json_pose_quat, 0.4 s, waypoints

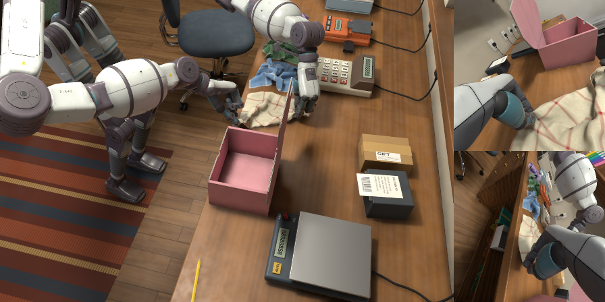R 621 -133 802, 55 -18 -82, 30 95 -1, 0, tips 14 53 152, 29 59 154, 9 55 79. L 796 7 785, -7 -6 -100, -63 77 0, 0, tips 22 -48 154, 25 -67 156, 9 -56 78. Base. Camera 1004 -1024 1743, -28 60 -75, 91 42 0
{"right": {"position": [0.621, -0.133, 0.802], "rotation": [0.298, 0.143, 0.942, -0.049], "gripper": 0.000, "thumb": [0.014, 0.053, 0.152], "index": [0.029, 0.059, 0.154], "middle": [0.009, 0.055, 0.079]}, "left": {"position": [0.796, 0.007, 0.785], "rotation": [0.041, 0.336, -0.941, 0.015], "gripper": 0.000, "thumb": [0.022, -0.048, 0.154], "index": [0.025, -0.067, 0.156], "middle": [0.009, -0.056, 0.078]}, "base": [0.000, 0.000, 0.000]}

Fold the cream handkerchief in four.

{"right": {"position": [0.624, -0.148, 0.793], "rotation": [0.294, 0.145, 0.944, -0.048], "thumb": [0.023, 0.069, 0.146], "index": [0.029, 0.045, 0.147]}, "left": {"position": [0.797, 0.001, 0.784], "rotation": [0.040, 0.336, -0.941, 0.012], "thumb": [0.024, -0.069, 0.146], "index": [0.029, -0.045, 0.147]}}
